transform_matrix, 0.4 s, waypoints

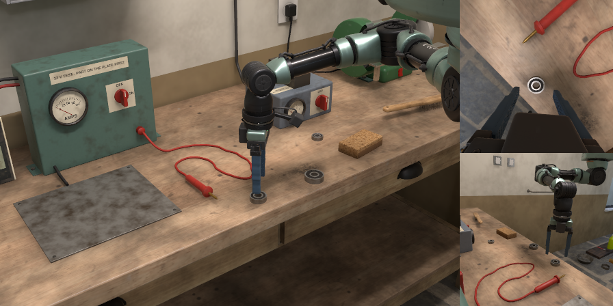R 445 -173 54, 0 0 -100, 0 -100 0, 64. Camera 293 908 720, 17 -86 -48, -98 -18 -3
matrix: 1.000 -0.001 -0.002 0.445 -0.001 -1.000 0.000 -0.173 -0.002 0.000 -1.000 0.054; gripper: 0.064

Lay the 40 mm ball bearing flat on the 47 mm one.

matrix: 1.000 0.000 0.000 0.446 0.000 -1.000 0.000 -0.172 0.000 0.000 -1.000 0.015
